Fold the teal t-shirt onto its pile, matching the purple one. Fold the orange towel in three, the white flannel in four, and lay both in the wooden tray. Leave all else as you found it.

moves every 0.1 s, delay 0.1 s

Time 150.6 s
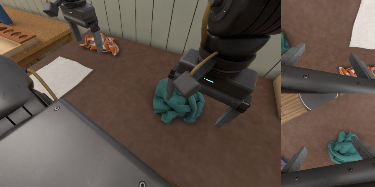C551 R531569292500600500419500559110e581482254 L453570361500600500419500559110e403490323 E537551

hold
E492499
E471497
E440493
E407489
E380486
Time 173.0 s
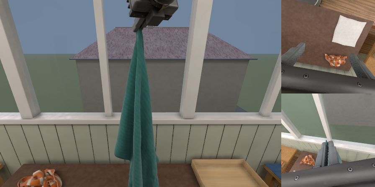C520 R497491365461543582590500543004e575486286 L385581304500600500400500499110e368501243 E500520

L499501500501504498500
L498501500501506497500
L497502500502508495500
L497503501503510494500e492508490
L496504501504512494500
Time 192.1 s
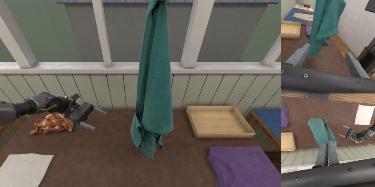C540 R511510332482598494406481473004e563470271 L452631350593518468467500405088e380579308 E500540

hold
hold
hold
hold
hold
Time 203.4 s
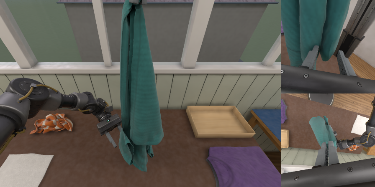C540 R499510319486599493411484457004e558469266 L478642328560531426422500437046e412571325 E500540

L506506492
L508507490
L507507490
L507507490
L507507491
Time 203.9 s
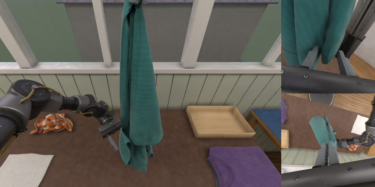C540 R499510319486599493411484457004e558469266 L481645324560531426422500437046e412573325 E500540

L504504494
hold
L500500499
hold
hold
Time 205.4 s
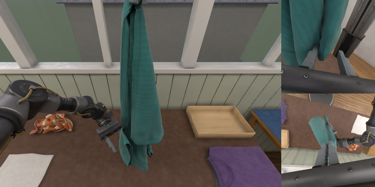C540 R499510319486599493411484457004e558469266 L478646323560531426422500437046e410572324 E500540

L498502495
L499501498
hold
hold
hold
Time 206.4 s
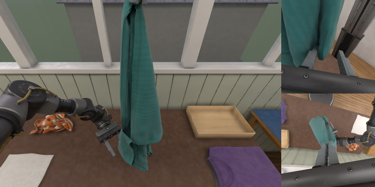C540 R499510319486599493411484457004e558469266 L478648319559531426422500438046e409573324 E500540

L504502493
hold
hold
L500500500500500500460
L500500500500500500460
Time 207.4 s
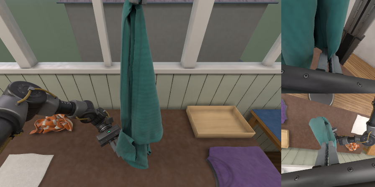C540 R499510319486599493411484457004e558469266 L480649317559531426422500438003e409573324 E500540

hold
hold
hold
hold
hold
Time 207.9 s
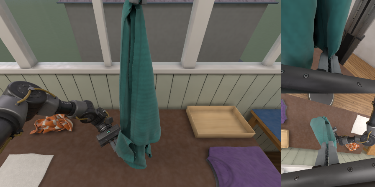C540 R499510319486599493411484457004e558469266 L480649317559531426422500437003e409573324 E500540

hold
hold
hold
hold
hold
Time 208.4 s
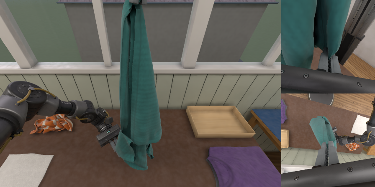C540 R499510319486599493411484457004e558469266 L480649317559531426422500437003e409573324 E500540

hold
hold
hold
hold
hold
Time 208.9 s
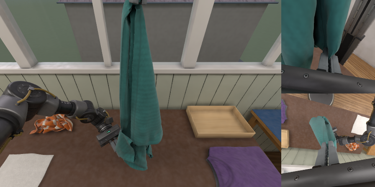C540 R499510319486599493411484457004e558469266 L480649317559531426422500437003e409573324 E500540

hold
hold
hold
hold
hold
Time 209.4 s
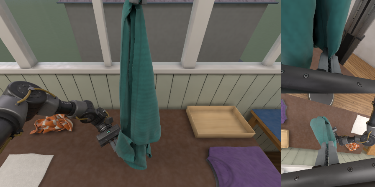C540 R499510319486599493411484457004e558469266 L480649317559531426422500437003e409573324 E500540

hold
hold
hold
hold
hold
hold
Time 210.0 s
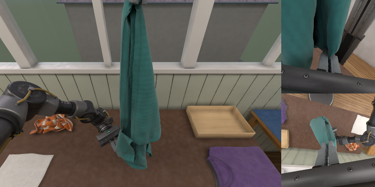C540 R499510319486599493411484457004e558469266 L480649317559531426422500437003e409573324 E500540

hold
hold
hold
hold
hold
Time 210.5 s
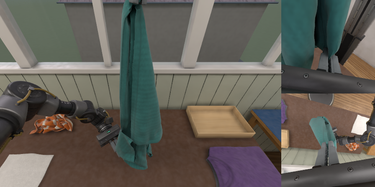C540 R499510319486599493411484457004e558469266 L480649317559531426422500437003e409573324 E500540

hold
hold
hold
hold
hold
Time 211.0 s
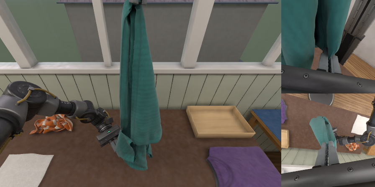C540 R499510319486599493411484457004e558469266 L480649317559531426422500437003e409573324 E500540

hold
R505500502499503500500 L495496502501499501500
R511500504498506501500 L489492504502497502500
R517499506497510503500 L483487507503495503500
R521499507496512503500 L479484508503495503500
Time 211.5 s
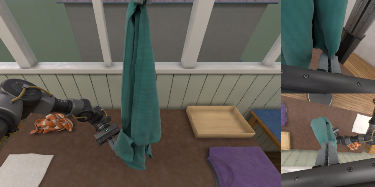C540 R502510320484598492409483462004e560469266 L477647318561533428424500435003e406571323 E500540

R523499507496513503500 L478482509503495503500
R522500508496514503500 L478481509503494504500
R521500508496514503500 L478481509503494504500
R520499508496514503500 L478480509503494504500
R520499508496514503500 L479480509503494504500
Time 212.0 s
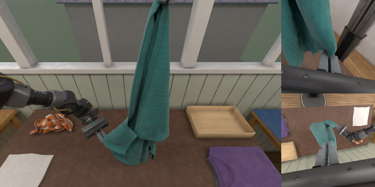C540 R514510325476596489404474489004e572469268 L464636323566542438432499427003e392557318 E500540

R520500508496514503500 L480480508503494503500e476481487
R520500508496514503500 L480479508504495503500e477485485
R519499508496514503500 L481479509504495504500e479483486
R518499508496514503500 L481478509503494504500e481483485
R518500508496514503500 L482478509503494504500e480486484
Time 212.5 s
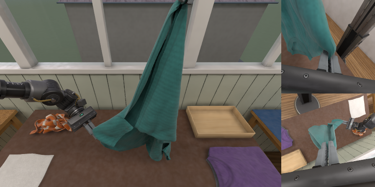C540 R524510330468594489406469515004e580471269 L454626328569550448440499420003e381548310 E500540

R518500508495513504500 L483478508503494504500e482484484
R517500508495513504500 L483477508503494504500e486482485
R517501508494513504500 L483476509502494504500e485483485
R517503507493513504500 L483476509502494505500e486486485
R517504508493513504500 L483476508502494505500
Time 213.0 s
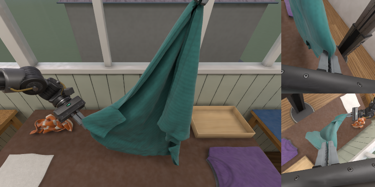C540 R532511334459590488415466539004e589474272 L445614332570558458449499414003e373540302 E500540

R517504508494512504500 L484475508503494505500
R516506508493512504500 L484475508502494505500
R516507507493513504500 L485474508502494505500
R515507507493513504500 L485474508502494505500e493488488
R515508508494513504500 L485473508503494506500e494488488
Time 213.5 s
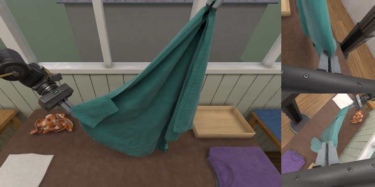C540 R540514338450586487427466559004e597477274 L438602336569565467458499409003e369533296 E500540

R514508508494512504500 L486473508503494506500e497485489
R512508508493512504500 L487472508502494505500e499482489
R511508508493513504500 L488472508502494505500
R511509508493513504500 L489472509502494505500
R510508508494512504500 L491471509502494505500
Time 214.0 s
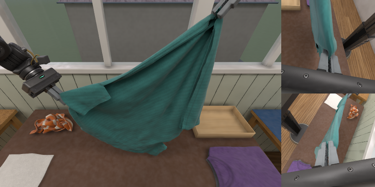C540 R547519342441580490446471579004e607483277 L430587340565573479469499405003e368523289 E500540

R508508508495512504500 L492470508503493505500
R508509509496512504500 L492470508503493504500
R507510508496511505500e518515507 L492469508502493504500
R507510508496511505500e518517508 L492469508502493504500
R508511509496511504500 L493468509502493505500
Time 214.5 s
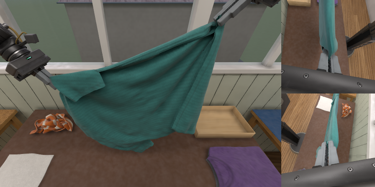C540 R550524347433574496466474590004e616491280 L426571345561579490481502402003e370514285 E500540

R508511509496511504500 L494468509502494504500e509484497
R506511508496511504500 L494467509503494504500e511483498
R506512508496511505500 L494467509503493504500
R505512508496511505500 L494466509502493505500
R505513509495511505500 L495465509502493505500
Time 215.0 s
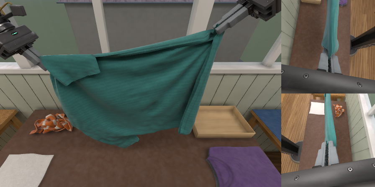C540 R553530352428569504485479597004e625499281 L422554350556583500493505400003e376504283 E500540

R505513509495511504500 L497465509502493504500
R504513508496510504500 L498468508502494504500
R502510506497509503500 L498472507502495504500
R501508505498507503500 L498478505502496503500
R501505503499505502500 L498485503502497502500
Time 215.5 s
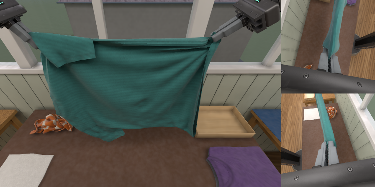C540 R555536355425565511501485599004e629505282 L421540353550586507501508400003e385495282 E500540

R500503501 L498492501
L499497500500499500500
hold
hold
hold
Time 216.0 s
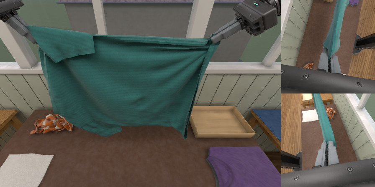C540 R555537356424564513505486599004e631507282 L421537354549587509504509400003e388492282 E500540

hold
hold
hold
hold
hold
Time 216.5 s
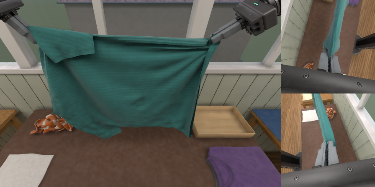C540 R555537356424564513505486599004e631507282 L421537354549587509504509400003e388492282 E500540

hold
hold
hold
hold
hold
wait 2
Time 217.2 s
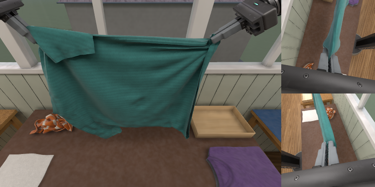C540 R555537356424564513505486599004e631507282 L421537354549587509504509400003e388492282 E500540

hold
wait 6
B498500500
B491500500
L499499499 B480500500
B469500500
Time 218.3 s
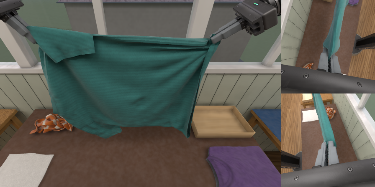C540 R555537356424564512504486599004e631507279 L421538354549587509504508400003e388492279 E500540

B458500500
B450500500
B443500500
B438500500
L500500500 B435500500
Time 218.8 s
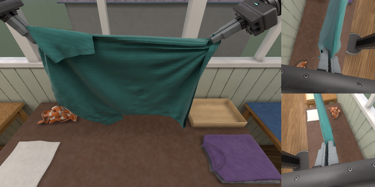C540 R555537356424564513505486599004e631507279 L421537354549587509504509400003e388492279 E500540

B435500499
B437500499
B442500500
B449500500
B458500500
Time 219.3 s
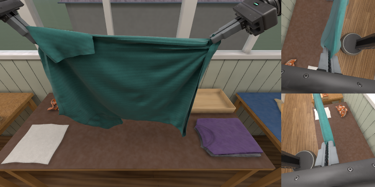C540 R555536356424564513505486599004e631507281 L421537354549587510504509400003e388492281 E500540

B467500500
B477500500
B488500500
hold
hold
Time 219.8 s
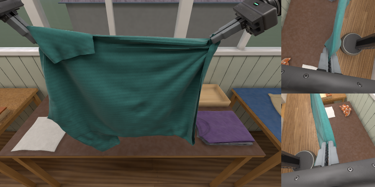C540 R555536356424564513505486599004e631507283 L421537354549587510504509400003e388492283 E500540

hold
hold
hold
hold
hold
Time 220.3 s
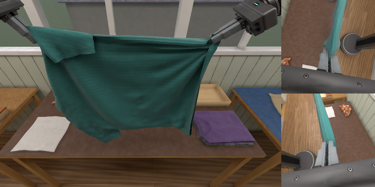C540 R555537356424564513505486599004e631507282 L421537354549587509504508400003e388492282 E500540

hold
hold
R500500501
hold
R500503496501499498500 L500503497
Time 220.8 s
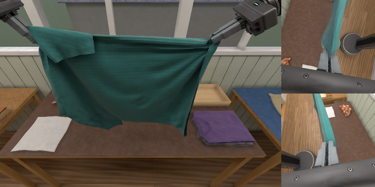C540 R555537356424564513505486599004e631507282 L421537354549587509504508400003e388492282 E500540

R501509494503497496500 L500508494501500501500
R500516491505495492500 L500515491502500501500
R500521489505493490500 L499520489502499502500
R499523488506492488500e497495499 L499523488502499502500
R500524487506492488500e498499501 L499523488502500502500
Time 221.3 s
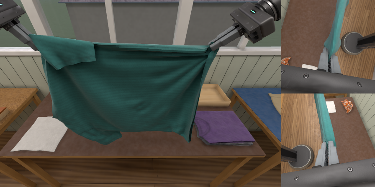C540 R555544352431571511495479598004e630505281 L421544351546588511504511401003e377498278 E500540

R501525487507492488500e499500502 L501523488503500501500
R502525488507492488500e498498501 L501523488503500501500
R502525488507492488500e496495499 L501523488502500502500
R501524488506492488500e496496500 L500523488502499502500
R501524488506492488500e497499503 L500524487502499502500
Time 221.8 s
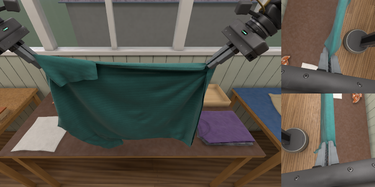C540 R555557346445583512475470592004e629504281 L421557345543589515503515401003e367507274 E500540

R501524488507491488500e498500503 L500523488502500502500
R501524488507491488500e496497502 L500523488502500502500
R502524488507492488500e494495501 L501523488502500502500
R502523488507492488500e493494502 L501523487502500501500
R501523488507491488500e492494503 L500523487502500501500
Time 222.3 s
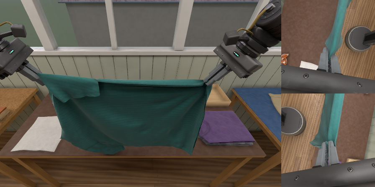C540 R556568341460590515458467584004e628503282 L422568339540590518503518402003e362512271 E500540

R501523488506491488500e491494505 L500524487502499502500
R501523489506492488500e492497507 L500524488502499502500
R501524489507492488500e493501510 L500523488503500502500
R501524489507492488500e492501512 L500523488503500502500
R501521489506492489500e490499511 L501522489502500502500
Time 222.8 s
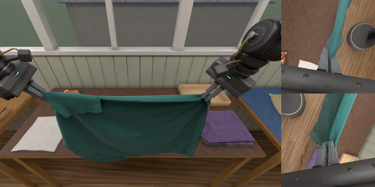C540 R556580335476595521439468573004e624502286 L422580333537590522503522403003e357519268 E500540

R501518490505493490500e488496509 L500520490
R501515493504494493500e489496507 L500515492501500501500
R500511495503496495500e491497506 L500510494
R500506497502498497500 L500506496501500501500
hold
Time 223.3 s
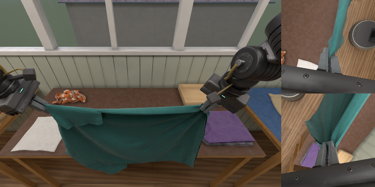C540 R557590331488595528427473562004e618501291 L422590328534591524503525403003e355524267 E500540

R501500499
hold
hold
hold
R500501500 L500501500
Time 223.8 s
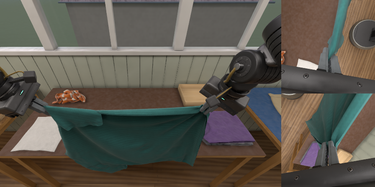C540 R557590330489595529426473562004e618501291 L422590328534591525502525403003e354524267 E500540

R500504500e500504500 L500504500e499505500
R500508500e500508500 L500508500e499510499
R501512500e500513499 L500512500e499514499
R500516500e500516499 L500516500e500517499
R500521500e500520500 L500520500e500521499
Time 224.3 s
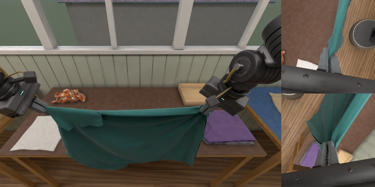C540 R557590331489595528426473562004e618502291 L422590328534591525502525403003e354525267 E500540

R500524500e499523501 L500524500e499524500
R500527500e500525503 L500527500e499526500
R500527499e500525502 L500527500e499526500
R501525499e500524501 L500524500e499524499
R501522500e500522500 L500522499e499522499
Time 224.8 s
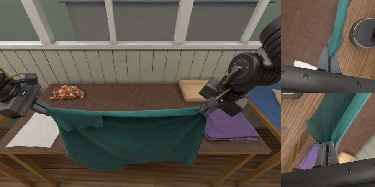C540 R556592331489595529426473562004e618501291 L422592328534591524503525403003e354525268 E500540

R501521500e500522501 L500521499e499522499
R500521499e500521500 L500520499e499522499
R500521499e499521500 L500521500e500522499
R500521500e499521499 L500521500e500522499
R500522500e500522500 L500522500e500523499
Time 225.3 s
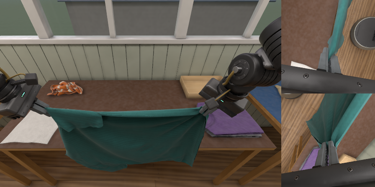C540 R557592330489595529426473562004e618503291 L422592328534591525503525403003e354526268 E500540

R500521500e500522500 L500520500e500522499
R500522499e500522500 L500522500e499523499
R500521500e500522500 L500521500e499523499
R501523500e500522500 L500523500e499523499
R501522500e500522500 L500522500e500522499
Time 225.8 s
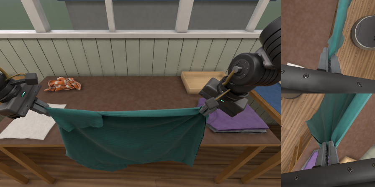C540 R556592331489595529426473562004e618503292 L422592328534591525502525403003e354526268 E500540

R500522499e500522500 L500522500e499523499
R500521500e500521500 L500520500e499522499
R500522500e499521500 L500521499e499522499
R500522500e500522500 L500522499e499522499
R500522499e500522500 L500522500e499523499
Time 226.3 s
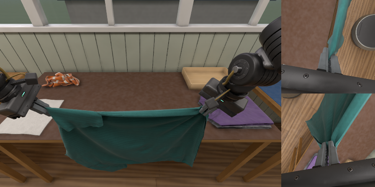C540 R556592331489595528426473562004e618503292 L422592328534591525502525403003e354526268 E500540

R501521499e500522500 L500521500e500522499
R501520500e500521499 L500521500e500522499
R500522500e500522500 L500522500e499523499
R500522500e499522500 L500522500e499523499
R500522500e500522500 L500521500e499522499
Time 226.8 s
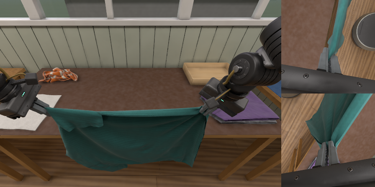C540 R557592331489595528426473562004e618503292 L422592328534591525502525403003e354526268 E500540

R500522500e500522500 L500522500e499522499
R500521499e500522500 L500521499e499522499
R500518499e500519498 L500518499e500521498
R500514500e500517496 L500514500e500518498
R501510500e500512497 L500510500e500513498
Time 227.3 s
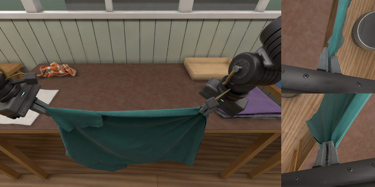C540 R556591330489595528426473562004e618502291 L422591328534591524502525403003e354525267 E500540

R501505500e500506499 L500505500
hold
hold
hold
hold
E500507
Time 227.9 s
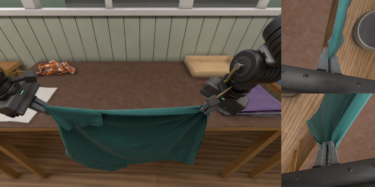C540 R557590331489595528426473562004e618501290 L422590328534591524502525403003e354524267 E500540

E500527
E500552
E500567
E500559
hold
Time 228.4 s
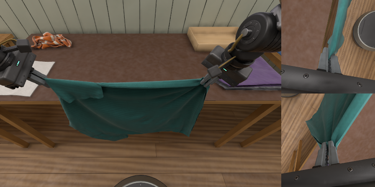C554 R557586333489595528426473562004e618496293 L422586330534591525503525403003e354519269 E500554

hold
hold
hold
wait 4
B501500500
B507500500
